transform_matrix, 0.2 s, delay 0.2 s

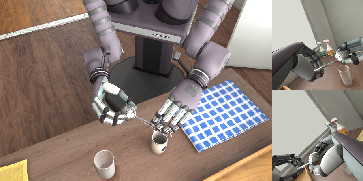R 709 145 229, 32 94 -15, 94 -29 19, 37, tips 16 13 140, 21 65 141, 4 66 141, -12 59 136, -27 61 121. L 710 237 226, 53 -39 -75, -81 4 -59, 8, tips 15 -29 140, 21 -53 141, 4 -52 141, -12 -55 136, -27 -58 121. Camera 1062 298 807, -59 -21 -78, -33 94 0
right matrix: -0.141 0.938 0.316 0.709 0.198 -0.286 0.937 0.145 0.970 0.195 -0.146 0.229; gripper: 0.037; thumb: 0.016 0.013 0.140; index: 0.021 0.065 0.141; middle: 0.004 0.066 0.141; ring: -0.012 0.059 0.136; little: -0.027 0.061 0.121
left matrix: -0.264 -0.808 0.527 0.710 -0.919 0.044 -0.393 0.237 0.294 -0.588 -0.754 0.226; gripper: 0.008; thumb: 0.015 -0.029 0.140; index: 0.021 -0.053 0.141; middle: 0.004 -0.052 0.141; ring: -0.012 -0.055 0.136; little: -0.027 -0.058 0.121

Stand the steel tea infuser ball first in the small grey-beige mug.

right matrix: -0.141 0.938 0.316 0.709 0.198 -0.286 0.938 0.145 0.970 0.195 -0.145 0.229; gripper: 0.023; thumb: 0.017 0.027 0.138; index: 0.021 0.057 0.139; middle: 0.005 0.060 0.139
left matrix: -0.263 -0.807 0.528 0.716 -0.919 0.043 -0.392 0.233 0.294 -0.589 -0.753 0.219; gripper: 0.000; thumb: 0.015 -0.034 0.140; index: 0.021 -0.047 0.140; middle: 0.004 -0.048 0.140; ring: -0.012 -0.043 0.136; little: -0.027 -0.046 0.121
